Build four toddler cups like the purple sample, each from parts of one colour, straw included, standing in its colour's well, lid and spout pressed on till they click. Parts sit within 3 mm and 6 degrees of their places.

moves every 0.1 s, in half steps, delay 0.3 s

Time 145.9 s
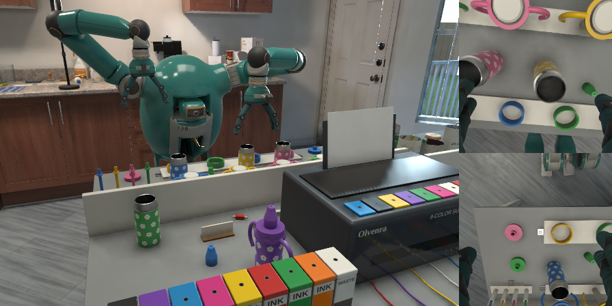C520 R425560534500600500593500537126t500425646i512574647m488574647e352496552 L524580512500600500407500462126t500575645i512426647m488426647e565528574

hold
R499492502e502482514 L500490500
R499476502498500499500e509448542 L500470500498500499500e497494501
R500456504e519416564 L499450502496500498500e494486504
R500446504498500499500e526404572 L501444503e488474507
R499446502498500499500e528408566 L499444502498500499500e482464509
R500456500e522428539 L500456500e481466511
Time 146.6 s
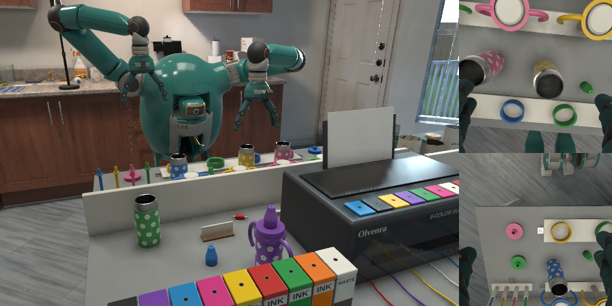C520 R425557534501600500593500537126t500425646i512574647m488574647e353491556 L524577512500600500407500463126t500575645i512426647m488426647e565527574

R501470498502500501500e513448510 L500474500502500501500e477472511
R501490494504500502500e513460495 L500498496504500502500e476484509
R501504494504500502500e511482490 L500514496504500502500e486502502
R502508496 L501516498
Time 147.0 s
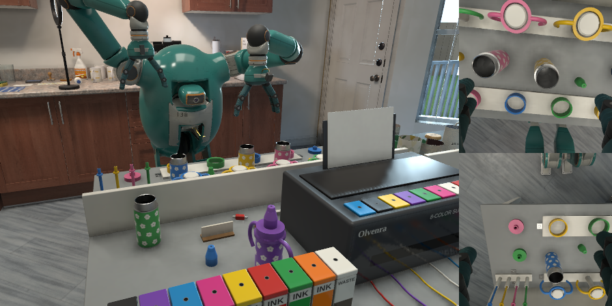C520 R425544535501600498593500537126t500425646i512574647m488574647e358473569 L524563512501600498407500462126t500575645i512426647m488426647e562520576

hold
hold
hold
E499506
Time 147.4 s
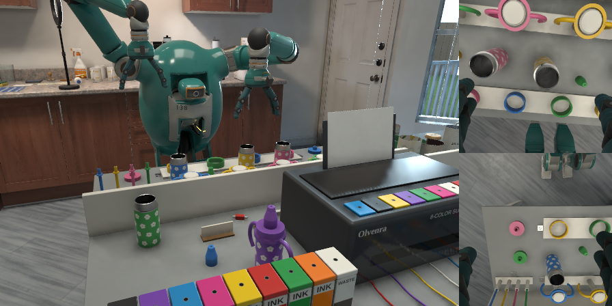C520 R425545534500600501593500537126t500425646i512574647m488574647e361467567 L524566512500600501407500462126t500575645i512426647m488426647e558519577

E494526
E489548
E487559
E489548
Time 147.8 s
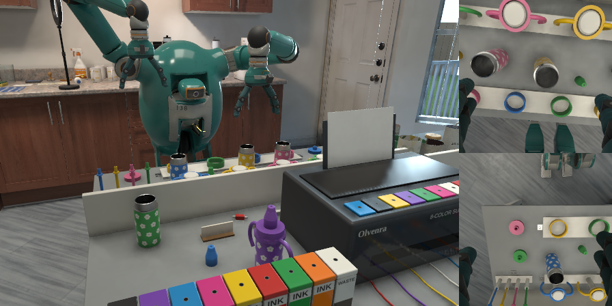C520 R425545534500600500593500537126t500425646i512574647m488574647e361468567 L524565512500600500407500462126t500575645i512426647m488426647e558519577

hold
hold
hold
hold
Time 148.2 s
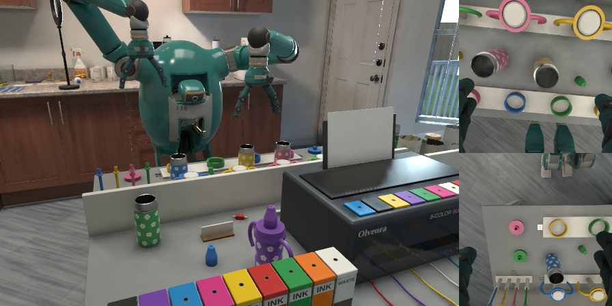C520 R425545534500600500593500537126t500425646i512574647m488574647e360468567 L524565512500600500407500462126t500575645i512426647m488426647e558519577

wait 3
R498498499
R495496496499500497500
R490492492497502497500
R486488486498502495500
R481484482496502494500e475510509
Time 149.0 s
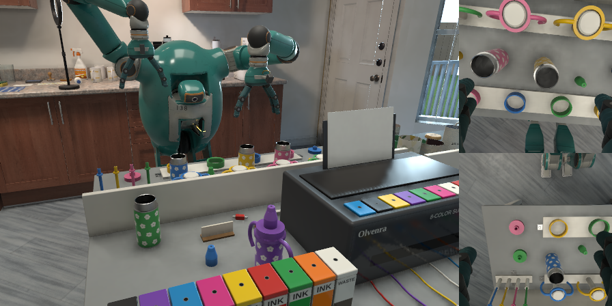C520 R425545534500600500593500537126t500425646i512574647m488574647e360468568 L524565512500600500407500462126t500575645i512426647m488426647e558519577

R475480477495502491500e467512513
R469478475494502489500e459520511
R464478471494502489500e452526511
R461482469494502489500e450534506
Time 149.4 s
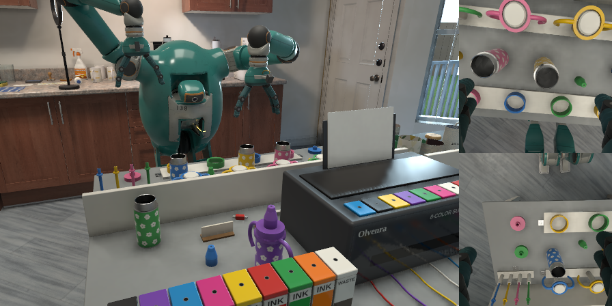C520 R422542531504600498593497536126t500425646i512574647m488574647e356470569 L524565512500600500407500462126t500575645i512426647m488426647e559519577

R459482468494502487500e447542504
R459486468495500485500e448546501
R461494469497498486500e451552493
R465498469498494484500e454558486
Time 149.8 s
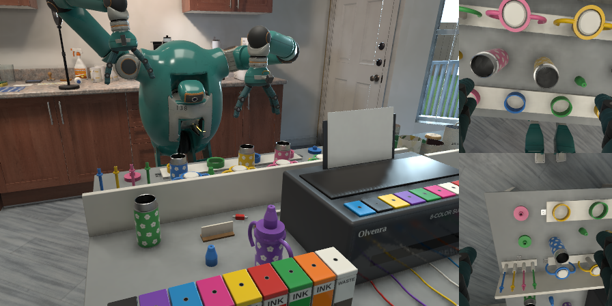C520 R415537525512599493593491534126t500425646i512574647m488574647e345476571 L524565512500600500407500462126t500575645i512426647m488426647e558519577

R470508468500492485500e460564477
R478516468501488487500e467566470
R489522470500486489500e477568461
R502526473502482490500e484568453
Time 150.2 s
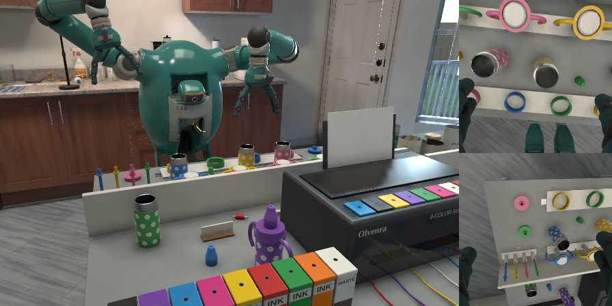C520 R407535519523597491592482536126t500425646i512574647m488574647e334488569 L524565512500600500407500462126t500575645i512426647m488426647e558519577

R514530476502478490500e496568445
R525534476502476494500e507562438
R539532479501472498500e520554433
R550532483500468500500e533548427
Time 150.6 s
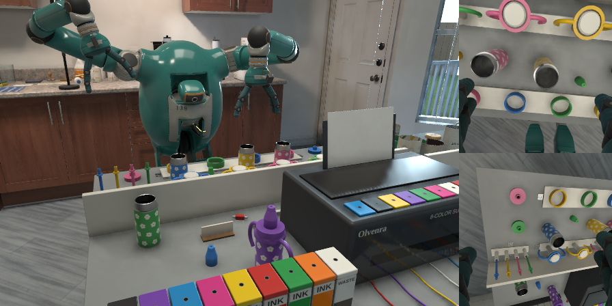C520 R404540511534594495584471546126t500425646i512574647m488574647e328502561 L524565512500600500407500462126t500575645i512426647m488426647e559519577

R555530486499466504500e540536432
R560524490496466505500e550524434
R563522493496466509500e558514435
R564520497496466511500e562504441
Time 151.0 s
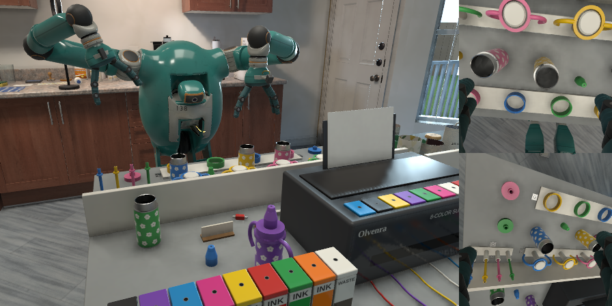C520 R412548507537593505572468562126t500425646i512574647m488574647e332515546 L524565512500600500407500462126t500575645i512426647m488426647e559519577

R563514499493466512500e564494448
R559510502490468515500e565488455
R554510505490470515500e566486460
R550502505488472514500e562478469
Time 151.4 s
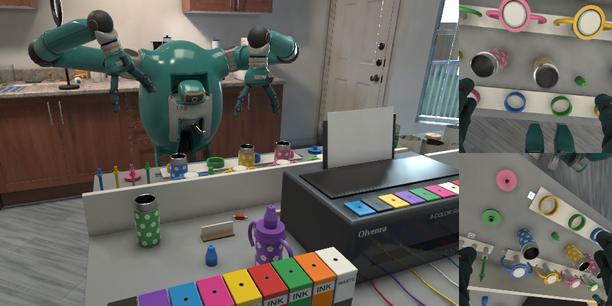C520 R425553505529595511555474579126t500425646i512574647m488574647e345518532 L524565512500600500407500462126t500575645i512426647m488426647e558519577

R543506504490476515500e560476474
R536498502488478514500e552476482
R529500503490482513500e549478485
R525498503491484512500e539480490
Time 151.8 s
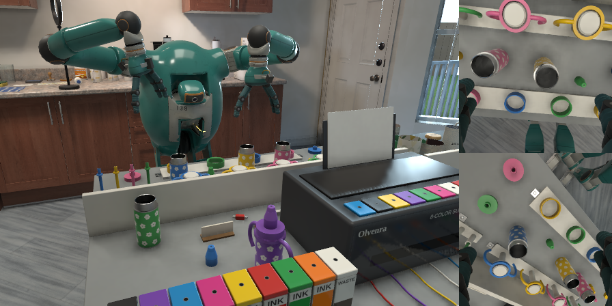C520 R437555506515598509537486592126t500425646i512574647m488574647e359515523 L524565512500600500407500462126t500575645i512426647m488426647e559519577

R519498501492488510500e533484492
R514496501493492508500e523486496
R510500502496494505500e516492498
hold
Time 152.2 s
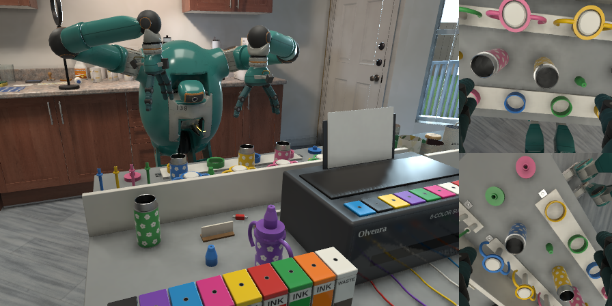C520 R443555506504600503524496597126t500425646i512574647m488574647e369510520 L524565512500600500407500462126t500575645i512426647m488426647e558519577

hold
hold
hold
hold
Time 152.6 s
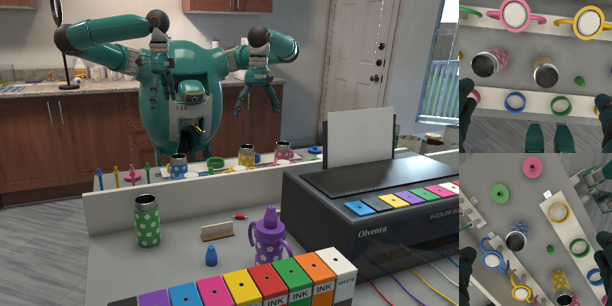C520 R446554507500600500519500598126t500425646i512574647m488574647e373508519 L524565512500600500407500462126t500575645i512426647m488426647e558519577

R503508497t500508500i500492500m500492500 L517500522500492500500
R506518490t500512500i500488500m500488500 L535500546500484500500
R512526487t500511500i500489500m500489500 L550500568500478500500
R515532484t500509499i500490499m500490499 L559498578500474500500
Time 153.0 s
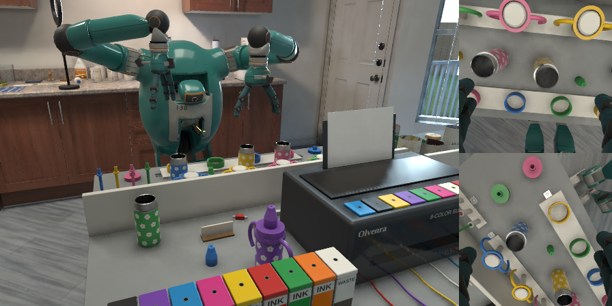C520 R446555506500600500519500598126t500425646i512573647m488573647e373508519 L524565512500600500408500462126t500575645i512426647m488426647e558519577

R515538480t500507500i500489500m500489500 L563500584502470501500
R515542478t500506500i500489500m500489500 L563500585502470501500
R518542477t500506500i500488500m500488500 L563500584502472501500
R517542479t500507500i500496500m500496500 L563500584500472500500
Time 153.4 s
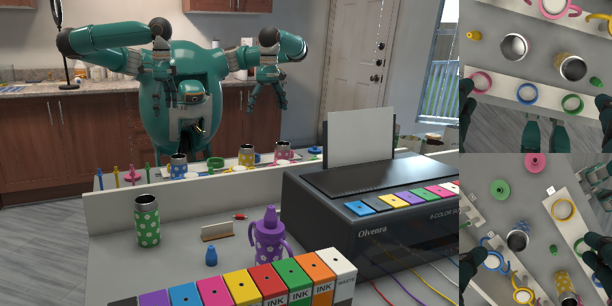C520 R448561503500600500519500598102t500439646i512559647m488559647e375511518 L535565527500600500416500446126t500575645i512426647m488426647e570519589

R517544479t500507500i500496500m500496500 L563500584500470500500
R518544477t500508500i500497500m500497500 L563500585502470501500
R518544477i500491500m500491500 L563500584502472501500
R518544477t500499500i500498500m500498500 L562500583502472501500
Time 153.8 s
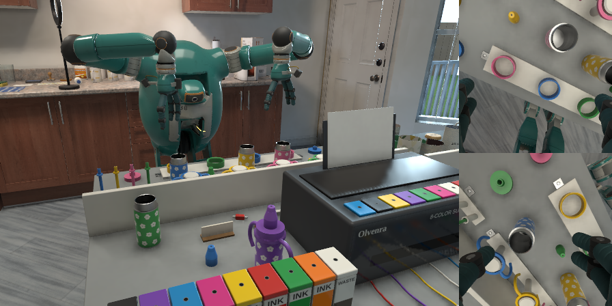C520 R452570498500600500520500598084t500447646i512548647m488548647e379516516 L549565546500600499430500429126t500575645i512426647m488426647e581517610

R516542476t500500499i500499500m500499500 L562500583500472500500
R517542479t500501500i500503500m500503500 L560500580500472500500
R514536482t500503500i500502500m500502500 L550500568502476501500
R512532486 L536500549502482501500
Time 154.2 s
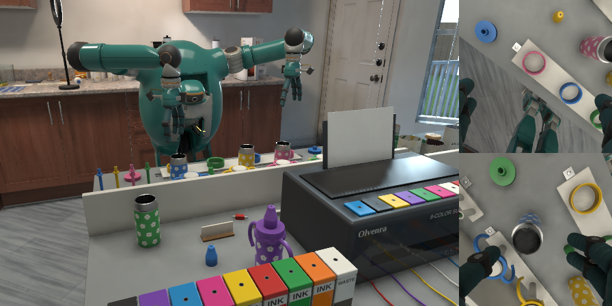C520 R455580493500600500519500598074t500452646i512543647m488543647e383521514 L563565564500600500447500415126t500575645i512426647m488426647e585514633

R510526487 L520500525
R506518490
R504508495501500498500
R503502499
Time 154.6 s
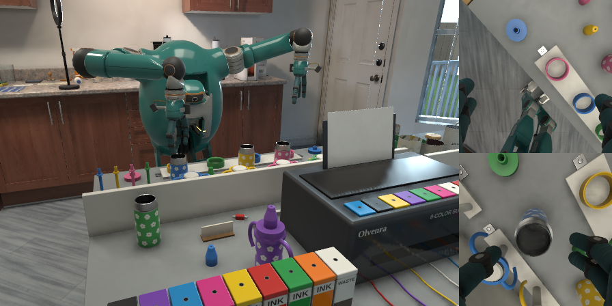C520 R458587490500600500520500598074t500453646i512545647m488545647e388526513 L572565577499600500461500408126t500575645i512426647m488426647e583509651

R500500500
hold
R500504500
R497520501
R495538502
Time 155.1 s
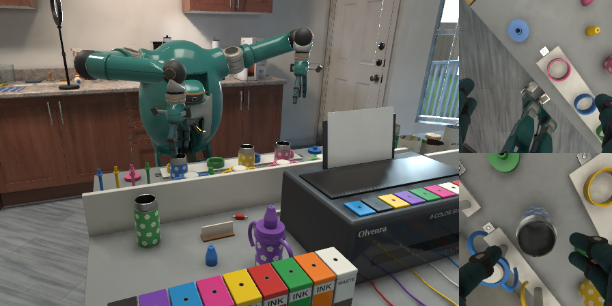C520 R459590488500600500519500598074t500454646i512545647m488545647e389527513 L573565578499600500461500408126t500575645i512426647m488426647e582509652

R495548502
R497550501
R497546501
R500538500
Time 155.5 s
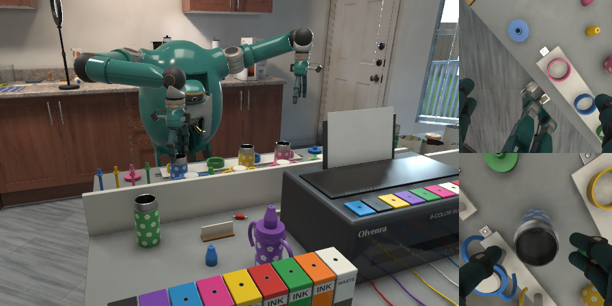C520 R458595489500600500520500598074t500454646i512545647m488545647e388529513 L573565578499600500461500408126t500575645i512426647m488426647e582509652

R500522500
hold
hold
hold
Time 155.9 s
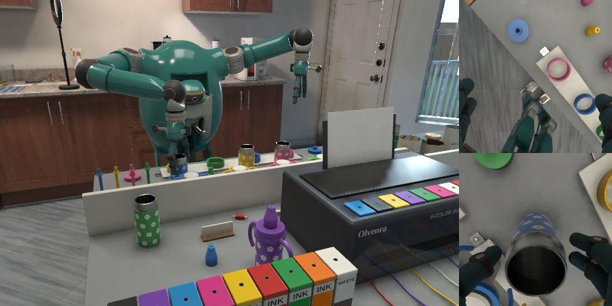C520 R458604489500600500519500598074t500454646i512545647m488545647e388534513 L573565578499600500461500408126t500575645i512426647m488426647e582509652

Rt500504500i500495500m500495500
hold
Rt500504500
Rt500505500i500495500m500495500
Rt500505500i500495500m500495500
Rt500505500i500495500m500495500
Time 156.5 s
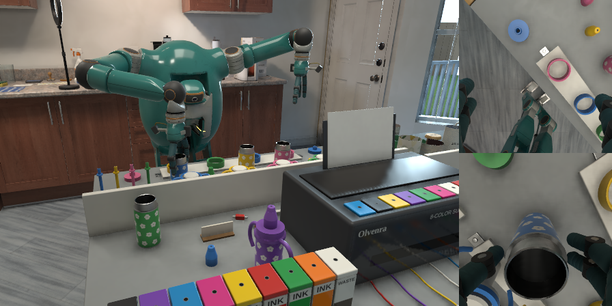C520 R458605489500600500519500598067t500457646i512541647m488541647e388535513 L573565578499600500461500408126t500575645i512426647m488426647e582509652

Rt500505500i500495500m500495500
Rt500505500i500495500m500495500
Rt500505500i500495500m500495500
Rt500500499i500499500m500500499
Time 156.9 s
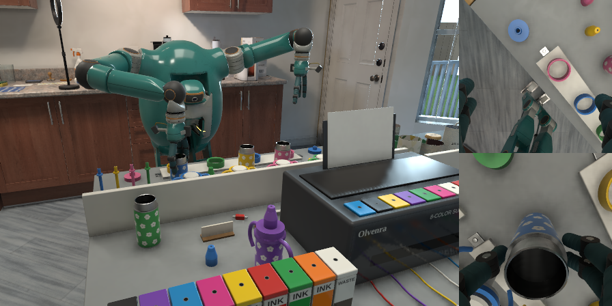C520 R458605489500600500519500598057t500462646i512536647m488536647e388535513 L573565578499600500461500408126t500575645i512426647m488426647e582509652

Rt500510498i500492499m500492499
Rt500521494i500485496m500484496
Rt500529491i500478494m500478495
hold
Rt500528491i500478494m500478494
hold
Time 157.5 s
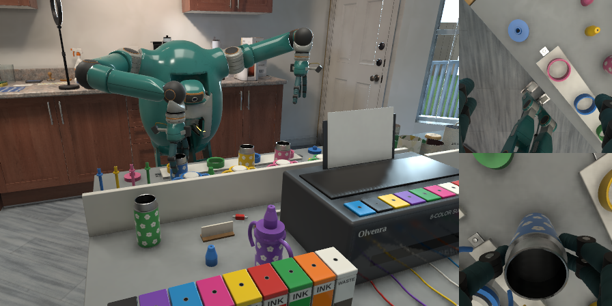C520 R458605489500600500520500598049t500466645i512532647m488533646e388535513 L573565577499600500461500408126t500575645i512426647m488426647e582509652

hold
R500472500
R505444504
R517424516e509456499
R532424532
R552442549
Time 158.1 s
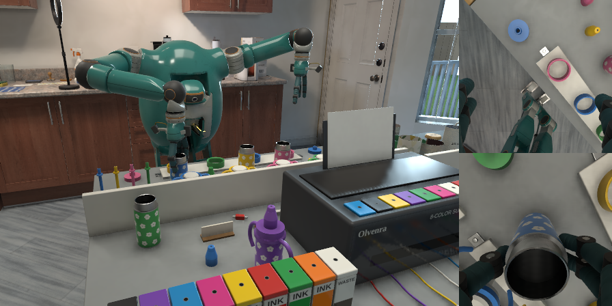C520 R458603489500600500519500598049t500467645i512532647m488533646e388534513 L573565577499600500461500408126t500575645i512426647m488426647e582509652

R566470561
R575492567
R576502567
R576508567
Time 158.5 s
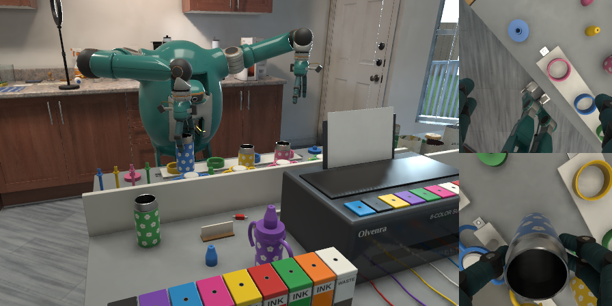C520 R465588495501600500520500598049t500467645i512532647m488533646e392526513 L573565578500600500461500408126t500575645i512426647m488426647e582509652

R576508567
R574508568
R574510568501500498500
R575508567
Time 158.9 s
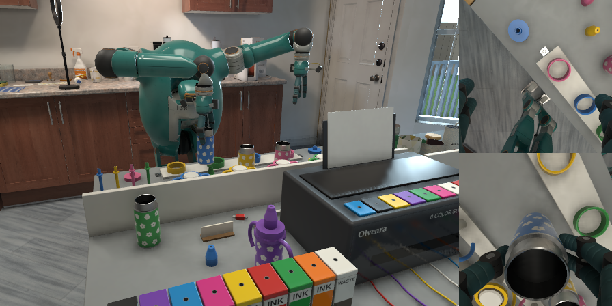C520 R482587510500600500519500598049t500467645i512532647m488533646e407526513 L573565577500600500461500408126t500575645i512426647m488426647e582509652

R576508567
R576508567
R576508567
R574508568501500498500
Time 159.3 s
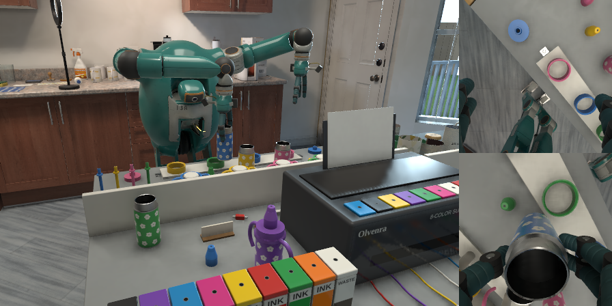C520 R498589524501600501520499598049t500467645i512532647m488533646e424527517 L573565577500600500461500408126t500575645i512426647m488426647e582509652

R571508565
R560506554
R545506539
R522502520
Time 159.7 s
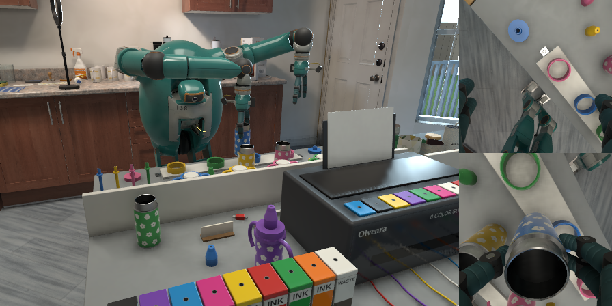C520 R515591539501600501520499598049t500467645i512532647m488533646e441529526 L573565578500600500461500408126t500575645i512426647m488426647e582509652

R506500507
hold
hold
R496512505
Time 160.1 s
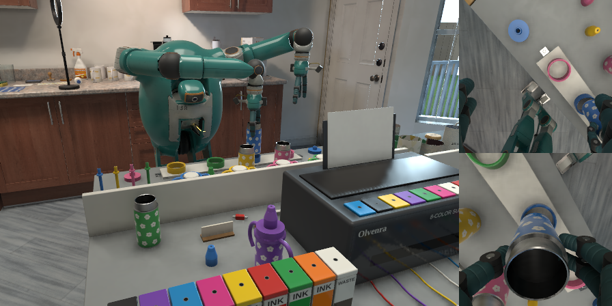C520 R525593548501600501520499598049t500467645i512532647m488533646e451529534 L573565578499600500461500408126t500575645i512426647m488426647e582509652

R492524510
R493528508
R497528501
R500532500
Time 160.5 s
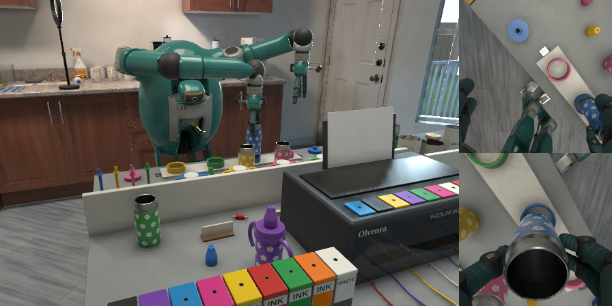C520 R525594549501600501520499598049t500467645i512532647m488533646e451530534 L573565578499600500461500408126t500575645i512426647m488426647e582509652

R500530500
R499516502
R500506500
hold
